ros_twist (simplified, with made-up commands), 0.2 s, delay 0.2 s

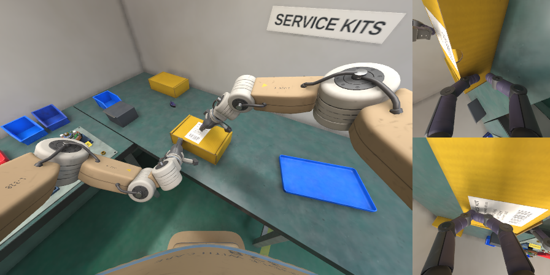R 571 16 888, 47 37 -80, -80 55 -22, 0, tips 0 -18 149, 0 -8 139. L 487 117 843, 85 3 -52, -52 19 -83, 10, tips 0 16 146, 0 -10 144. Base. Head 0 48. Camera 103 0 1331, 67 0 -75, 0 -100 0

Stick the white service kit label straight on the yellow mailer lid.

right_twist: {linear: {x: -0.148, y: 0.074, z: -0.010}, angular: {x: 0.03, y: 0.08, z: 0.09}}
right_gripper: {position: 0.000}
right_thumb: {thumb_x: 0.000, thumb_y: 0.000, thumb_z: 0.000}
right_index: {index_x: 0.000, index_y: 0.000, index_z: 0.000}
left_twist: {linear: {x: 0.013, y: -0.012, z: -0.004}, angular: {x: 0.03, y: 0.00, z: -0.03}}
left_gripper: {position: 0.031}
left_thumb: {thumb_x: 0.000, thumb_y: 0.000, thumb_z: 0.000}
left_index: {index_x: 0.000, index_y: -0.016, index_z: 0.001}
cmd_vel: {linear: {x: 0.000, y: 0.000}, angular: {z: 0.00}}
head: {pan: 0.00, tilt: 0.00}
